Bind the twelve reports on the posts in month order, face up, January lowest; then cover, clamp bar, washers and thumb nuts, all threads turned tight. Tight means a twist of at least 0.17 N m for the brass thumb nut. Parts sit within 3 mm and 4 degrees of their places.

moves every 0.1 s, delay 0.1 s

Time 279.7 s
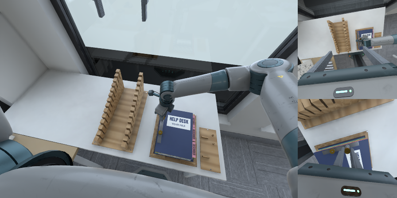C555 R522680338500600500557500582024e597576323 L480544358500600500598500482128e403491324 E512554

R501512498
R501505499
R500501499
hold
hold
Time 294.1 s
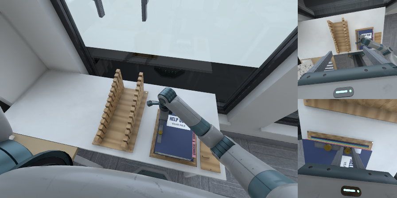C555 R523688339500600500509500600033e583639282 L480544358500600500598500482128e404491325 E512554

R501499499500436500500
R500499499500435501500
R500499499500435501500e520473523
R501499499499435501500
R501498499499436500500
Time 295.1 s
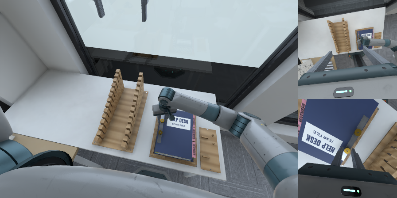C555 R522688338500600500404500473033e598618300 L480544358500600500598500482128e403491325 E512554

R500499499500436500500
R500499499500436500500
R500499499500436500500
R500498499499435500500
R500498499499435500500
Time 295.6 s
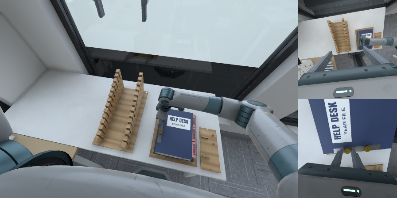C555 R522688338500600500467500406033e600608307 L480544358500600500598500482128e403491325 E512554

R500498499500435501500e500475515
R501499499500435501500
R501499499500435501500
R501499499500436500500
R501499499500436500500
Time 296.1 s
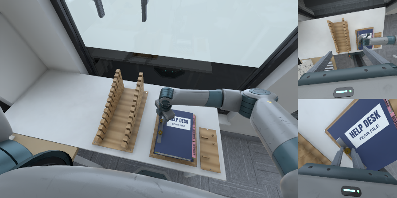C555 R522688338500600500560500420033e600597313 L480545358500600500598500482128e403491325 E512554

R500499499500436500500
R500499499500435500500
R500498499500435500500e493478512
R500499499500435500500
R501498499500435500500
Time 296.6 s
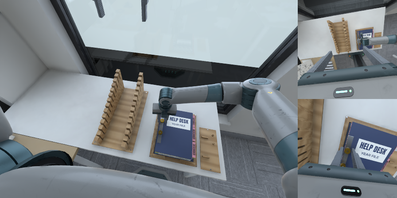C555 R522688338500600500600500503033e598589318 L480545358500600500598500482128e403491324 E512554

R501499499500435500500
R500499499500441500500
R500499499499452500500
R500499499499467500500
R501499499500482500500
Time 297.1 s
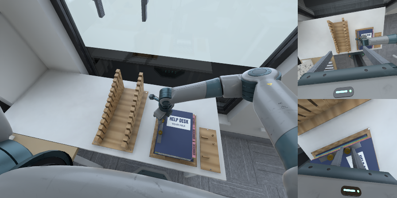C555 R522688338501600500563499578033e595581322 L480545358500600500598500482128e403491324 E512554

hold
hold
R501499499500500501467
hold
hold
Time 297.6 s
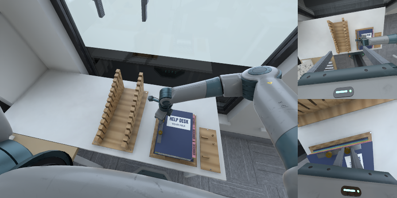C555 R522688338500600500554500584024e595580322 L480545358500600500598500482128e403491324 E512554

hold
R501499499500512500500
R501499499500533500500e502507497
R501499499500552500500
R501499499500561500500
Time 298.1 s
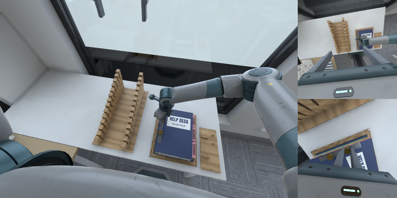C555 R523688338500600500577500564024e596582321 L480545358500600500598500482128e403491324 E512554

R500499499500564500500
R500499499500565500500
R500499499500565500500
R500499499500565500500
R500499499500564500500e504519490
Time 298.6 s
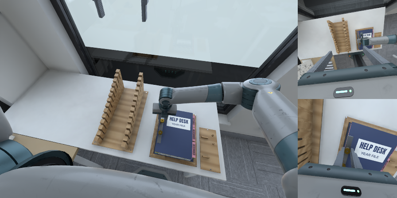C555 R522688338500600500599500483024e598589318 L480545358500600500598500482128e403491324 E512554

R500499499500564500500
R500499499500565500500
R500499499500565500500
R499499499500565500500
R499499499500565500500e500520489
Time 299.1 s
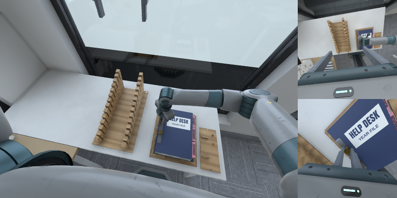C555 R523688338500600500542500409024e600598313 L480545358500600500598500482128e403491325 E512554

R499499499500565500500
R499499499500565500500
R499499499500564500500
R499499499501564500500
R499499500501564500500
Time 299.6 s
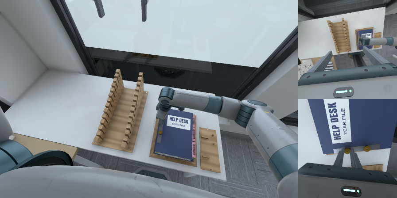C555 R523688338500600499449500414024e600607307 L480544358500600500598500482128e403491325 E512554

R499499500501565500500
R499499500501565500500e494523484
R500499500501565500500
R500499500501565500500
R500499500501565500500
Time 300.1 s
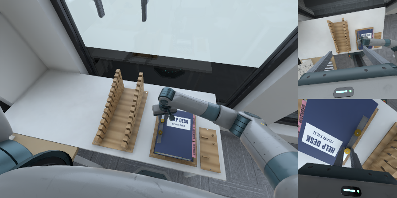C555 R523688338500600500400500493024e598618300 L480544358500600500598500482128e403491325 E512554

R500499500501565500500e488523482
R500499500501565500500
R500499500500564500500
R500499500500564500500
R501499499501564500500e481524480
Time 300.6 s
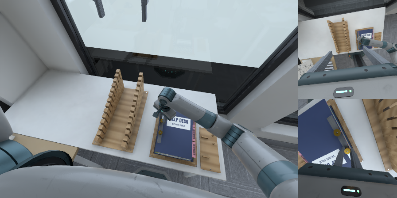C555 R522688338500600500446500584024e591631290 L480545358500600500598500482128e403491325 E512554

R501499499501565500500
R501499499501559500500
R501499499500549500500
R501499499500533500500e486509490
R501499499500518500500
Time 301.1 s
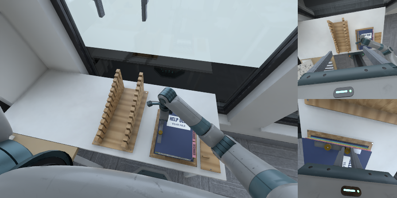C555 R523688339500600500519500598024e584638282 L480544358500600500598500482128e404491325 E512554

hold
hold
hold
R501499498500500500510
hold
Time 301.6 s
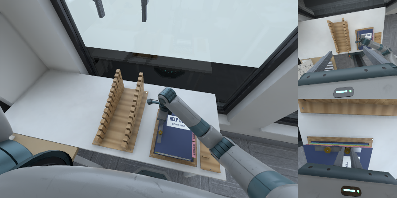C555 R522689339500600500529500596024e582640281 L480545358500600500598500482128e403491325 E512554

hold
hold
R500499499500496500500
R500499499500478500500
R500499500500458500500e518484517
R501499500500443500500
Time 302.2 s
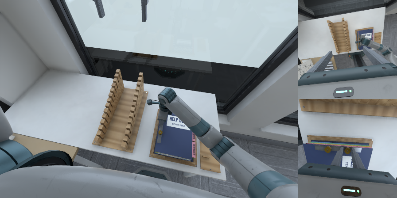C555 R523688339500600500516500599034e585638283 L480545358500600500598500482128e403491325 E512554

R501499499500437501500
R501499498500435501500e523475523
R500499498500435501500
R501499499500435500500
R501499499499436500500
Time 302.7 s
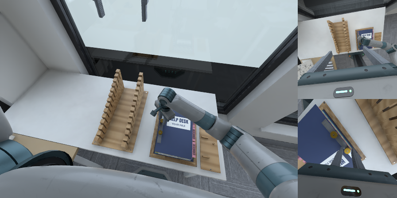C555 R522688338500600501437500578034e593629291 L480544358500600500598500482128e403491325 E512554

R501499499499436500500e513473522
R500499499499436501500
R500499499500435501500
R500499499500435501500
R500499499500435500500
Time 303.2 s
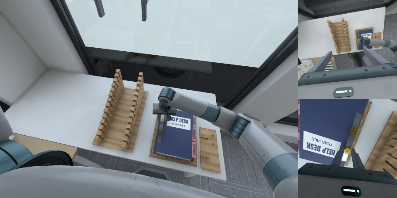C555 R522688338500600500400500493034e598618299 L480544358500600500598500482128e403491325 E512554

R501498499500436500500e504473518
R501498499500436500500
R501498499500436500500
R500499499499435500500
R500499499500435500500
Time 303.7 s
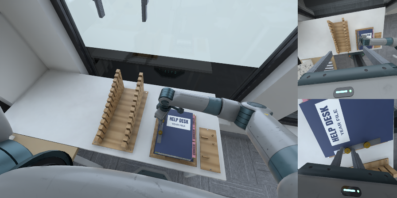C555 R523689338500600500458500409034e600606308 L480545358500600500598500482128e403491325 E512554

R500499499500435500500
R500499498500435500500
R500499499500435500500e498476515
R501499499500436500500
R501499499500436500500
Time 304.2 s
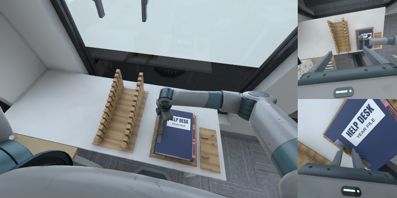C555 R522689338500600500552500414034e600596314 L480545358500600500598500482128e403491325 E512554

R501498499499436500500
R500498499499435500500
R500498500500435500500
R500499499500435501500
R501499499500435501500e494479510
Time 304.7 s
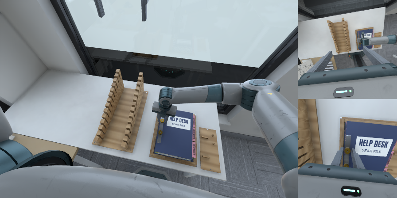C555 R522688338501600500599499484034e598589318 L480544358500600500598500482128e403491324 E512554

R501499499500436500500
R500499499500437500500
R500499499500446500500
R500499499500458500500
R501499499500475500500
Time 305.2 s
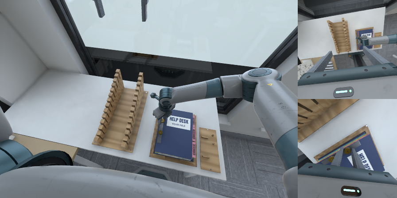C555 R522688338500600500571500570034e595581322 L480544358500600500598500482128e403491324 E512554

hold
hold
R501499499500500500466
hold
hold
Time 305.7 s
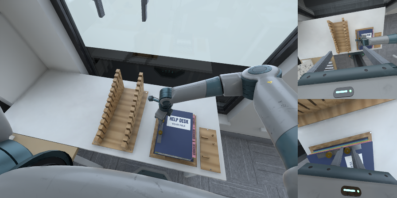C555 R522688338500600500554500584024e595579322 L480544358500600500598500482128e403491324 E512554

hold
R500499499500504500500
R500499499500521500500
R500499499500542500500
R500499499500558500500
R500499499500563500500e506517492
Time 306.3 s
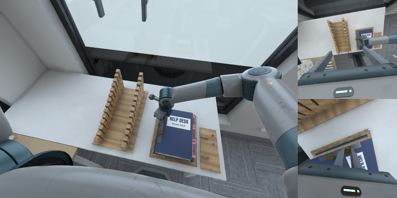C555 R522688338500600500570500571024e595581321 L480544358500600500598500482128e403491324 E512554

R500499499500564500500
R500499499501565500500
R500499499501565500500
R500499499501565500500
R500499499500565500500
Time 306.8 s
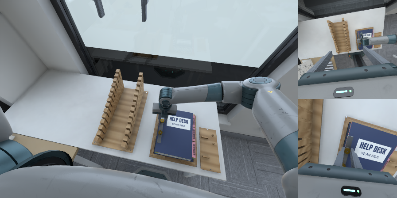C555 R523688338501600500599499483024e598589318 L480544358500600500598500482128e403491324 E512554

R500499499500565500500e504520489
R500499499500565500500
R499499499500564500500
R499499499501564500500
R499499499501565500500
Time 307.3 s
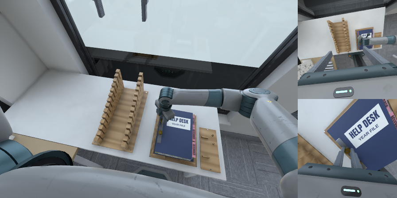C555 R523688338501600500542499409024e600598313 L480544358500600500598500482128e403491324 E512554

R499499499501565500500e500521487
R499499499500565501500
R499499499500565501500
R499499499500565501500
R499499499500564500500
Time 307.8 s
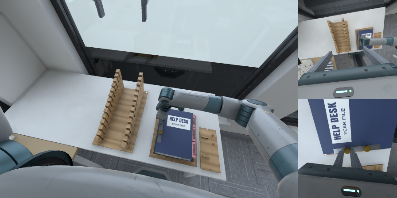C555 R523688338500600500441500420024e600610305 L480545358500600500598500482128e403491325 E512554

R499499500501564500500
R500499500501565500500e493522485
R500499500501565500500
R500499500501565500500
R500499500500564500500
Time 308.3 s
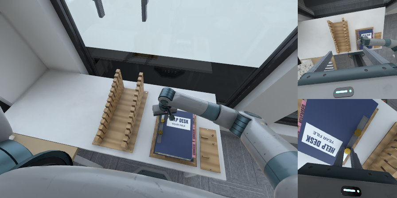C555 R523689338500600500400500494024e598618300 L480545358500600500598500482128e403491325 E512554

R500499500500565500500
R500499499501565500500e486524482
R500499499501565500500
R500499498501564500500
R500499498500564500500
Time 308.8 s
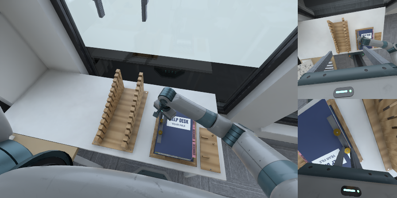C555 R523688339500600500446500584023e591631289 L480544358500600500598500482128e403491325 E512554

R499499499500563500500e478522480
R499500499500554500500
R500500499500542500500
R500500499500525500500
hold
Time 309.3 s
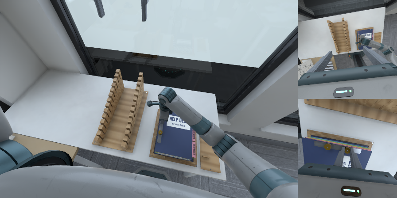C555 R523688339500600500519500598022e584638283 L480544358500600500598500482128e403491325 E512554

hold
hold
hold
R500500499500500500511
hold
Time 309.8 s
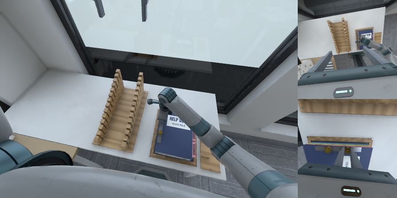C555 R523688339500600500529500596034e583639282 L480544359500600500598500482128e403491325 E512554

hold
hold
R500498498500488500500
R500498499500468500500e514487513
R500498499501449500500
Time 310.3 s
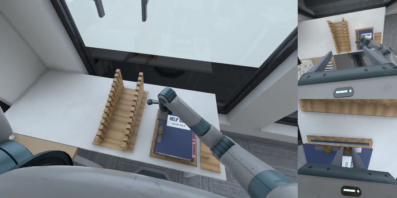C555 R522688339500600500517500599033e584638283 L480544358500600500598500482128e403491325 E512554

R501499500500439501500
R501500499500436501500e523474523
R501499499499435501500
R501499499500435500500
R501499498500435500500
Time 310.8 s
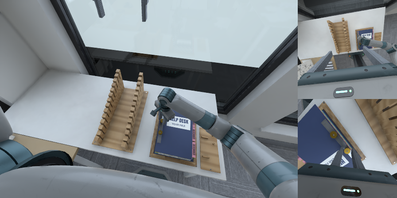C555 R522689339500600500437500578033e592630290 L480545358500600500598500482128e403491325 E512554

R501499499500436500500
R500499499499436501500e512473521
R500498499499436501500
R501499499499435500500
R501499499500435500500
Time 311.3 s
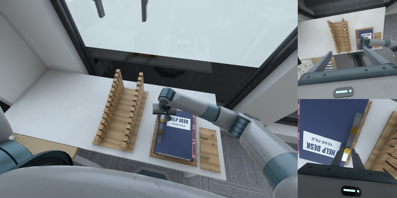C555 R522689338500600500400500493033e598619299 L480545358500600500598500482128e403491325 E512554

R500499499500435500500
R500498499500436500500
R500498499499436500500e503474518
R500498499500436500500
R501499499500435500500
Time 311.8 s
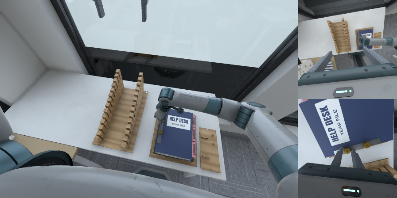C555 R522689338500600500449500414033e600609306 L480545358500600500598500482128e403491325 E512554

R500499498500435500500
R501499499499435500500
R500499499499435500500
R501499500500436500500e497476514
R501499499500436501500
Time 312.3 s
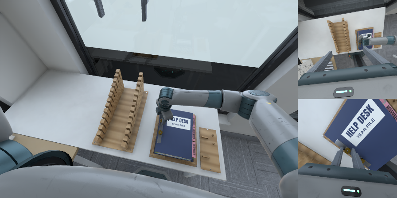C555 R522689338501600500551500414033e600597314 L480544358500600500598500482128e403491325 E512554

R501498499500436501500
R500499499499435500500
R500499499500435500500
R500499499500435500500
R501499499500435500500
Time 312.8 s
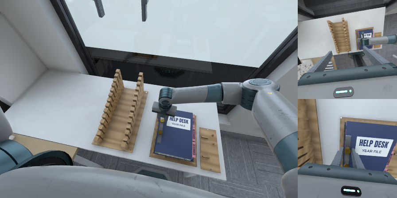C555 R522688338500600500600500494033e598588318 L480544358500600500598500482128e403491324 E512554

R501499499500435500500e493479510
R500499499500435500500
R500498499500441500500
R500499498499452500500
R501499499500467500500
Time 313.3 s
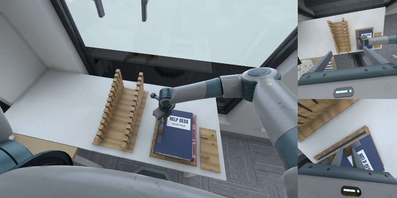C555 R522688338501600501571499570033e595581322 L480544358500600500598500482128e403491324 E512554

hold
R500498499500493501500
hold
R501499499500500500467
hold
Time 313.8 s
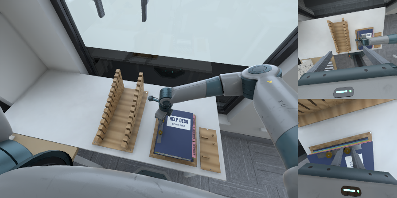C555 R522688338500600500554500584024e595579322 L480544358500600500598500482128e403491324 E512554

hold
hold
R501500499500512500500
R501500499500533500500
R501500499500553500500
R501500499500563500500
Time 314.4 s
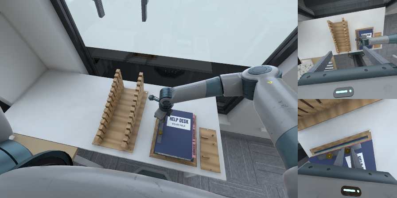C555 R523688338500600500565500576024e595580322 L480545358500600500598500482128e403491325 E512554

R501500499500566500500e505518492
R500500498500567500500
R500500498500567500500
R500500498500567500500
R500500498500567500500
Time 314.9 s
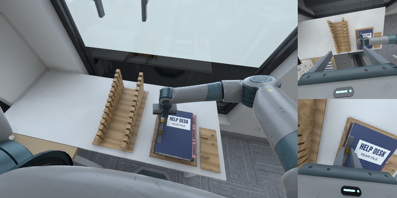C555 R523688338500600500598500481024e598589317 L480545358500600500598500482128e403491324 E512554

R500500498500567500500
R500500498500567500500
R499500498500567500500e501521489
R499500499500567500500
R499500499500567500500
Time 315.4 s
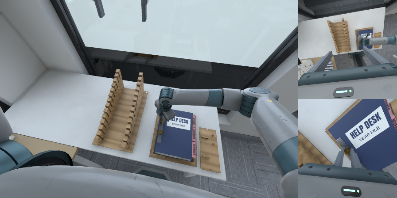C555 R523688338500600500547500412024e600597313 L480544358500600500598500482128e403491324 E512554

R499500499500567500500
R499500499500567501500
R499500499500567501500
R499500499501567500500e497523485
R499500499500567500500
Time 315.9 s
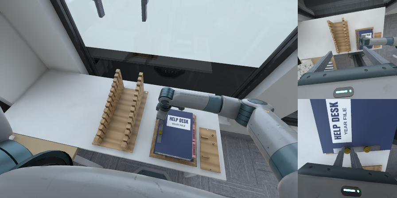C555 R523688338500600500452500412024e600607307 L480544358500600500598500482128e403491325 E512554

R499500500500567500500
R499500500500567500500
R500500500501567500500
R500500500501567500500e491525482
R500500500501567500500
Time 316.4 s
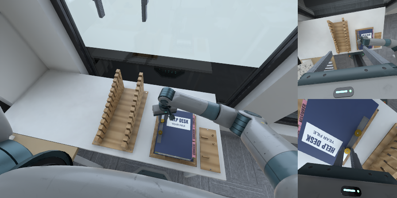C555 R523689338500600499400500492024e598618300 L480545358500600500598500482128e403491325 E512554

R500500500501562500500
R500500500501551500500
R501500500501535500500
R501500499500519500500
hold
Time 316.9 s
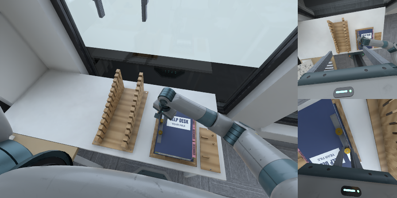C555 R523689339500600500427500568024e594627293 L480545358500600500598500482128e403491325 E512554

R500500499500503500500
hold
hold
hold
R500500499500522500500e496506495
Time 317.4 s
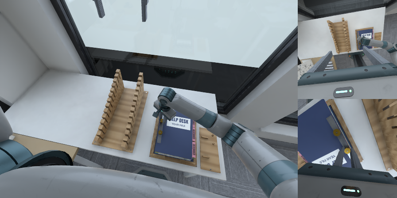C555 R523689339500600500432500573024e593628292 L480545358500600500598500482128e403491325 E512554

R500500499500543500500
R500499499501561500500
R500499499501561500500
R500499499501544500500e485516486
R500499499500524500500
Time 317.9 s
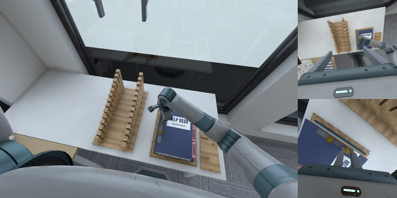C555 R523689339500600500491500600023e587636285 L480545358500600500598500482128e403491325 E512554

hold
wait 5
R499499499
hold
hold
R499499499500501500511
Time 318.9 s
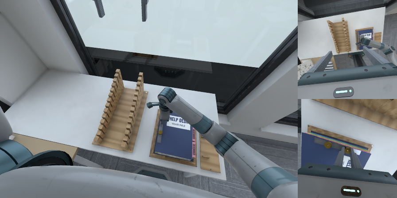C555 R522688339500600500503500600022e587636285 L480544358500600500598500482128e403491325 E512554

hold
hold
hold
R501499499501490500500
R501499499501471500500
